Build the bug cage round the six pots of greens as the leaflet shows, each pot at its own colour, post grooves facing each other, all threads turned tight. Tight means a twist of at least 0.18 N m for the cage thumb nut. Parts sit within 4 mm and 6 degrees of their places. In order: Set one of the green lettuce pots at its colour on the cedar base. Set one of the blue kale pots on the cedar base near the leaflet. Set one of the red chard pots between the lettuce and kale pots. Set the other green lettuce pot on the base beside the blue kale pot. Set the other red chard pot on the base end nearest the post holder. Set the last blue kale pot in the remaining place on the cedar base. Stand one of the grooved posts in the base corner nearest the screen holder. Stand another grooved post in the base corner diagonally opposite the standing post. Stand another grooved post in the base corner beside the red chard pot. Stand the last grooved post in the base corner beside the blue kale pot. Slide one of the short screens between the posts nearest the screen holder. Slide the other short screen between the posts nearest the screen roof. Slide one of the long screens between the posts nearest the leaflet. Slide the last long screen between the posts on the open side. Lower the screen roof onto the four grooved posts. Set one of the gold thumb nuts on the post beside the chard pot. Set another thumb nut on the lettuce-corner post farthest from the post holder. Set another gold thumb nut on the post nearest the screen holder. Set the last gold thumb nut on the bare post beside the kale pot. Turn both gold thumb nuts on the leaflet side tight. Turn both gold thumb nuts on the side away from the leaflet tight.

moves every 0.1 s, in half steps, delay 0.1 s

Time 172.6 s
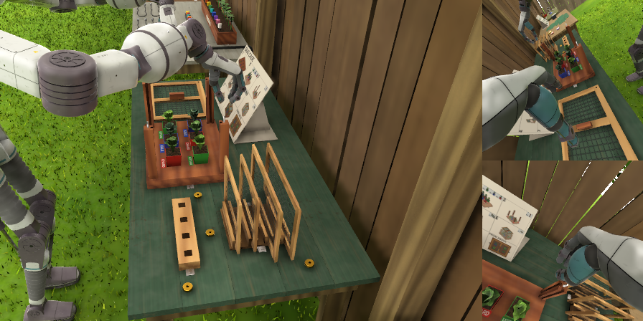C535 R498655566504600501598496521015t522541653i534575655m509576654e414595457 L427663705500600500463500593119t522514652i530370654m506370654e313620721

R525514395e463498438
R525522395e463502443
R527522396501502498500e463502446
R527524396e465502450
R527526396e466502455
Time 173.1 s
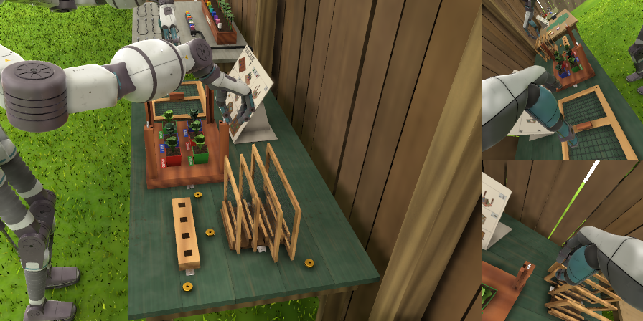C535 R505659537506600501598494521015t522541653i534576654m509576655e404594440 L428663705500600500463500593119t522514652i530370654m506370654e312619721

R527522396e466500458
R527522396501500498500e467498461
R525526395e469500465
R527522399500500497500e472500470
R523518415
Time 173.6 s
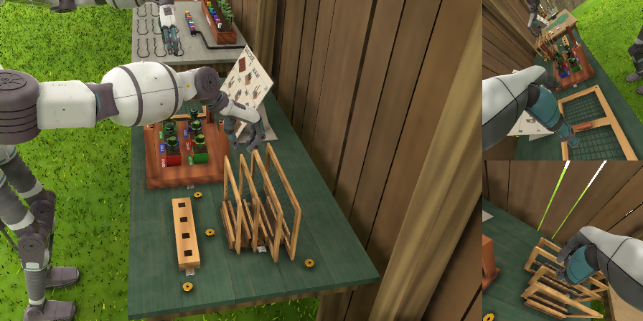C535 R512666508506600501598494521015t522541653i534576654m509576655e395594429 L427663705500600500463500593119t522514652i530370654m506370654e313619721

R516518435
R509508464
hold
hold
hold
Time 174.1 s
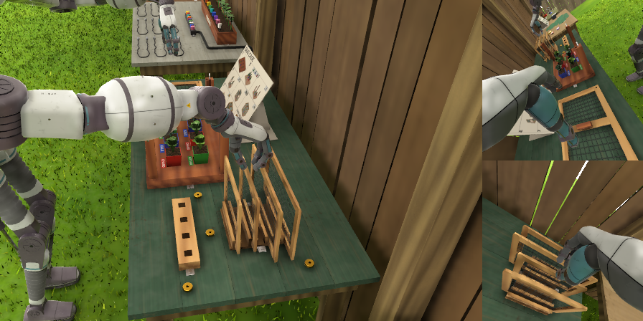C535 R516669493507600501598493521015t522541653i534576654m509576655e392595425 L428663705500600500463500593119t522514652i530370654m506370654e313619721

hold
hold
R502518497
R504534495
R502542497
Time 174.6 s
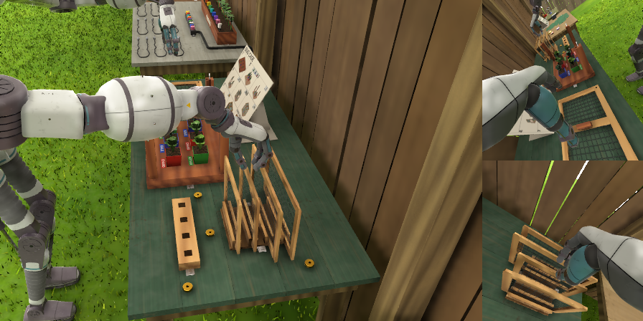C535 R516670493507600501598493521015t522541653i534576654m509576655e392595425 L427663705500600500463500593119t522514652i530370654m506370654e313619721

R504536498501502498500
R503532500
R500524500
R499514502
hold
